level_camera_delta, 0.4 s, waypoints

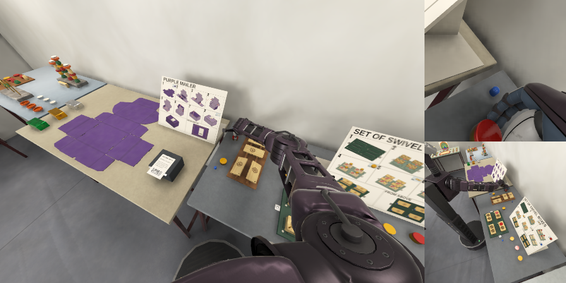R 139 625 580, 0 100 0, 17 0 98, 34, tips 13 16 105, 20 62 105, 5 62 105, -8 34 56, -17 33 50. Base. Camera 646, 0 76 66, 100 0 0

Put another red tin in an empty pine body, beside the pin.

R500500500500500500483t501519496i499490498m500490497r500500496l500500496 B500500500
